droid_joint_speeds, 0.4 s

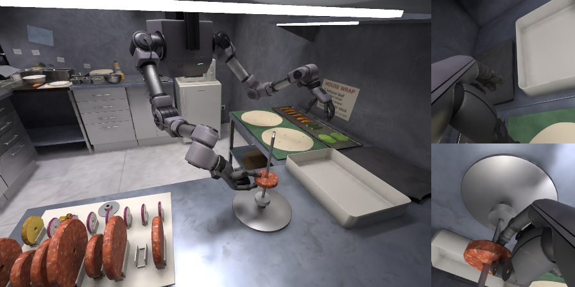R joints 34 4 68 51 -75 125, 691 -138 141, 57 82 3, -7 8 -99, 6, tips 15 32 124, 22 62 125, 5 45 63, -12 43 56, -28 40 51. L joints 28 27 95 26 -86 2, 592 424 207, 0 0 -100, -100 0 0, 96, tips 15 12 123, 26 -105 124, 5 -106 125, -16 -106 122, -40 -102 103. Torso joints 573. Base. Camera 1020 -592 590, -67 55 -50, 63 78 1

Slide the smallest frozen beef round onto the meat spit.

[0.10, -0.07, -0.37, -0.24, 0.07, -0.11, 1.00, -0.008, -0.034, 0.011, 0.002, 0.033, 0.013, 0.000, 0.000, 0.000, 0.000, 0.000, 0.000, 0.000, 0.000, 0.000, 0.00, 0.00, 0.00, 0.00, 0.00, 0.00, 0.00, 0.000, 0.000, 0.000, 0.000, 0.000, 0.000, 0.000, 0.000, 0.000, 0.000, 0.000, 0.000, 0.000, 0.000, 0.000, 0.000, 0.000, 0.000, 0.000]
